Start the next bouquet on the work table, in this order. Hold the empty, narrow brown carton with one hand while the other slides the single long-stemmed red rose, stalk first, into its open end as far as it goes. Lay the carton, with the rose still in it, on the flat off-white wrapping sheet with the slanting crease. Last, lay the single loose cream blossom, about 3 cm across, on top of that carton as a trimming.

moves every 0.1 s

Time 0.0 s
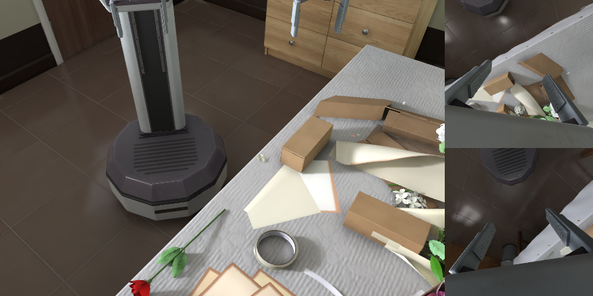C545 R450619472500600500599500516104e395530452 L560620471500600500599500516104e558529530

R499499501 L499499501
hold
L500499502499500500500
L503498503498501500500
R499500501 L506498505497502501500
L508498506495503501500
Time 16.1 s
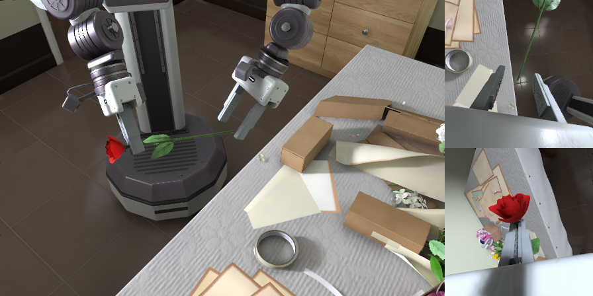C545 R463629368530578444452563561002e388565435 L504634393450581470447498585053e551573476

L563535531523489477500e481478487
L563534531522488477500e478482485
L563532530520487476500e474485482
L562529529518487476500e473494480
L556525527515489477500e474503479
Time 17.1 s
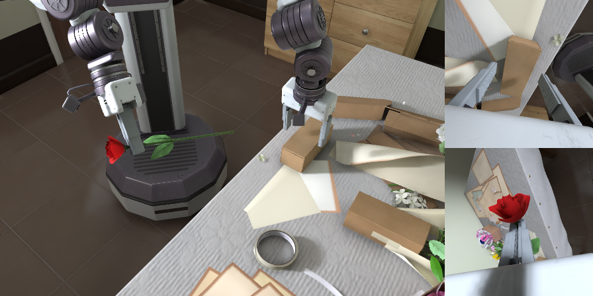C545 R463629368530578444452562561002e388565435 L550657415508599511421500561084e537568465

L499499502
hold
hold
L499502502
L500506503
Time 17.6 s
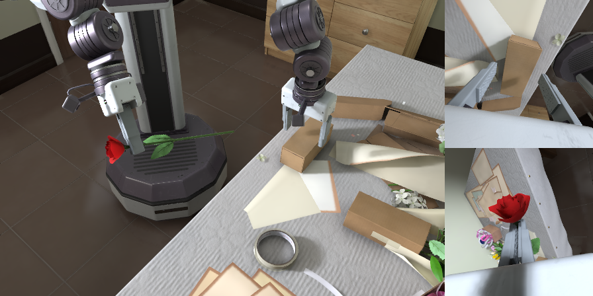C545 R463629368530578444452562561002e388565435 L550658415509599511421500562084e536569465

L500513504
L501518504
L501523505
L502524505
L501523505
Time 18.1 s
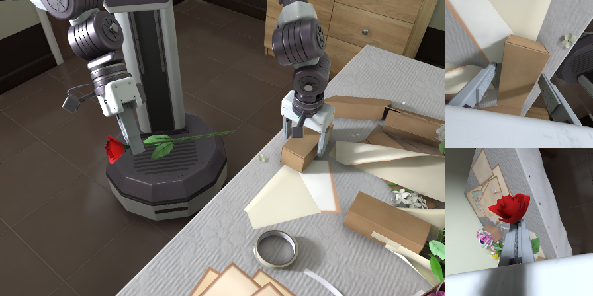C545 R463629368530578444452562561002e388565435 L551668417509599511421500561084e538574465

L500520504
L500514503
L500508502
L500503502
hold
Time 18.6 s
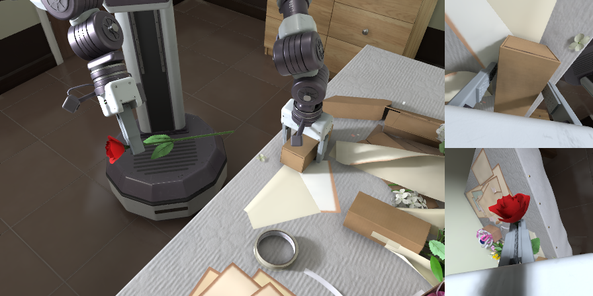C545 R463629368530578444452562561002e388565435 L552674417509599511421500561084e538578465

L499499502
L498499502500500500476
hold
hold
hold
hold
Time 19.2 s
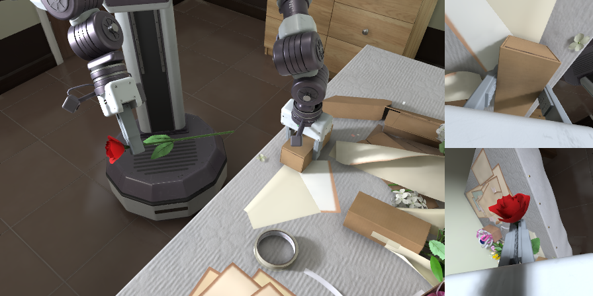C545 R463629368530578444452562561002e388565435 L552674417509599511421500561063e539578465

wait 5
L499498502
hold
hold
hold
L499495502499499500500
L498489502499497500500
L497480501498493501500
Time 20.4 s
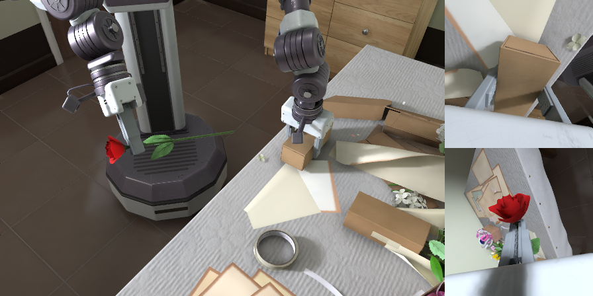C545 R463629368530578444452562561002e388565435 L552672418508599510420500560062e540577466

R499499501499500501500 L495475500498487501500
L492474498496478502500
R499499501499500501500 L489477497495470503500e504492504
R498499501499500501500 L488483496495461505500e506492506
R499498501 L486489496495455507500e507496506
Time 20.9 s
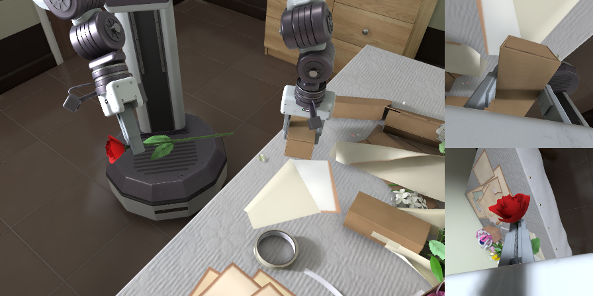C545 R463629368528577443451563560002e388565435 L548662416501600506403499524062e543571469

R499498501500500502500 L485493496496451508500e509501507
R499499501500500502500 L484493495497450509500e511505508
R499499501 L484493495499450510500e509504507
R498499501499500501500 L484493494501450511500e509506507
R498499501499500501500 L484493494502451512500e508504507
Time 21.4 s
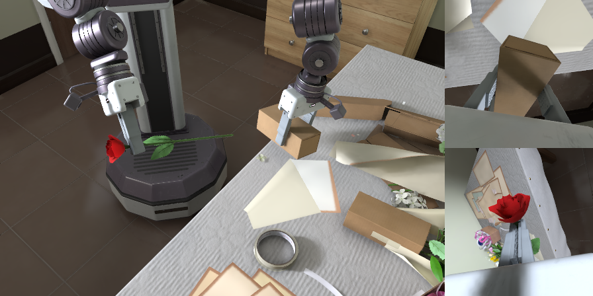C545 R463629368526578443449562560002e390565435 L541659412483598495423483438062e549572475

R498498501499500501500 L484493495504451513500
R499498501499500501500 L484492495505451514500
R499498501499500501500 L485492495507452515500
R499499501499500502500 L485493495509453516500
L485493495510454516500
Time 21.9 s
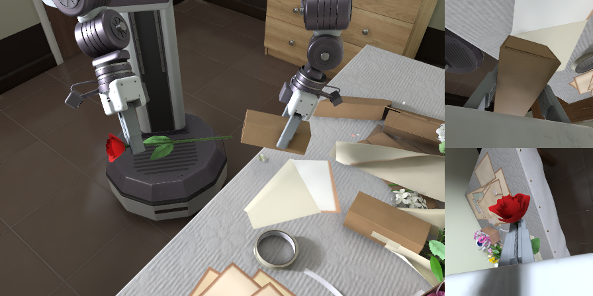C545 R463628368524577442447561559002e391564436 L534656409467593485497483401062e555577480

L485493495510459516500
R499499501500500501500 L487493496509464514500
L491495497508474511500
R499499501 L494496499505483507500
L496498500502492504500
